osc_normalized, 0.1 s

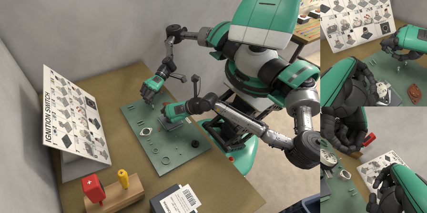R 598 -120 90, 59 14 -79, 64 51 57, 2, tips 17 34 106, 18 60 108, 6 43 74, -9 40 66, -22 39 59. L 535 -18 95, -15 -50 -85, -96 29 0, 0, tips 17 -41 106, 19 -52 108, 7 -44 68, -10 -41 61, -21 -40 55. Base. Camera 851 440 745, -34 -58 -74, -87 50 0

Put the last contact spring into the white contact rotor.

[0.000, 0.000, 0.000, 0.000, 0.000, 0.000, 0.95, 0.000, 0.000, 0.000, 0.000, 0.000, 0.000, 0.000, 0.000, 0.000, 0.000, 0.000, 0.000, 0.000, 0.000, 0.000, -0.006, -0.003, -0.006, 0.000, 0.000, 0.000, 1.00, 0.000, 0.000, 0.000, 0.000, 0.000, 0.000, 0.000, 0.000, 0.000, 0.000, 0.000, 0.000, 0.000, 0.000, 0.000, 0.000, 0.000, 0.000]
